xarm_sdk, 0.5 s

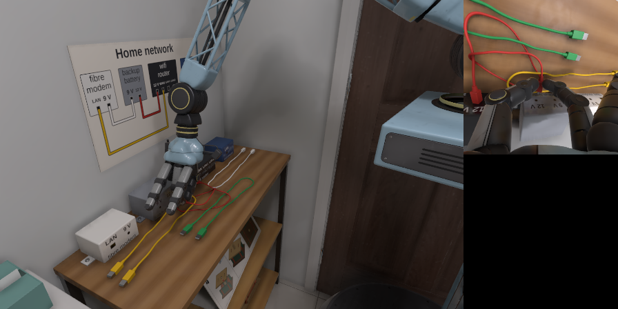R 605 367 49, -9 23 -97, -41 88 24, 5, tips 0 -15 175, 30 127 155, 0 13 177, -30 126 155. Camera 54 731 483, 63 -65 -43, -72 -69 -2
arm.set_servo_cartesian([605.3, 366.5, 48.7, 165.8, 1.0, -155.0])
arm.set_gripper_position(26)
arm.move_thumb(0.0, -15.4, 174.8)
arm.move_index(30.3, 126.5, 155.3)
arm.move_middle(0.0, 12.6, 177.0)
arm.move_ring(-30.3, 126.5, 155.3)

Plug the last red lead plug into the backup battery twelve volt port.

arm.set_servo_cartesian([621.4, 371.4, 48.3, 165.9, 1.0, -157.7])
arm.set_gripper_position(0)
arm.move_thumb(0.0, 10.1, 161.1)
arm.move_index(30.3, 126.5, 155.5)
arm.move_middle(0.0, -25.2, 154.6)
arm.move_ring(-30.3, 125.9, 154.9)
